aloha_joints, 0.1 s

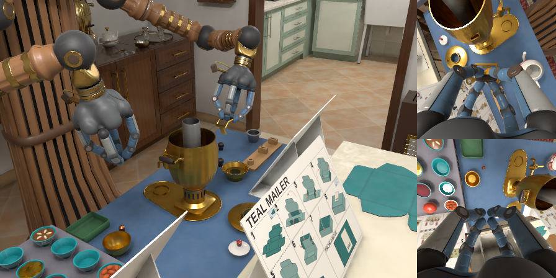R joints 65 71 -77 109 87 -98 -2, 632 -315 1041, 0 26 -97, 72 67 18, 13, tips 0 -16 179, 17 0 179, 0 17 179, -16 0 179. L joints 61 61 -83 107 85 -86 61, 640 199 953, -1 -47 -88, -94 -29 16, 23, tips 0 21 179, 21 1 178, 0 -21 178, -21 -1 178. Torso joints 357. Base. Camera 1297 -897 1504, -50 74 -45, 83 55 -2
[1.069, 1.062, -1.451, 1.862, 1.475, -1.493, 1.066, 0.12, 0.000, 0.021, 0.179, 0.021, 0.001, 0.178, 0.000, -0.021, 0.178, -0.021, -0.001, 0.178, 1.136, 1.240, -1.349, 1.903, 1.520, -1.703, -0.040, 0.07, 0.000, -0.016, 0.179, 0.017, 0.000, 0.179, 0.000, 0.017, 0.179, -0.016, 0.000, 0.179, 0.357, 0.000, 0.000, 0.000]

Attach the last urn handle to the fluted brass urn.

[1.073, 1.014, -1.423, 1.875, 1.512, -1.465, 1.263, 0.04, 0.000, 0.011, 0.173, 0.008, -0.007, 0.171, 0.007, -0.009, 0.171, -0.008, 0.008, 0.171, 1.136, 1.240, -1.349, 1.903, 1.520, -1.703, -0.039, 0.07, 0.000, -0.016, 0.180, 0.017, 0.000, 0.179, 0.000, 0.016, 0.179, -0.016, 0.000, 0.179, 0.356, 0.000, 0.000, 0.000]
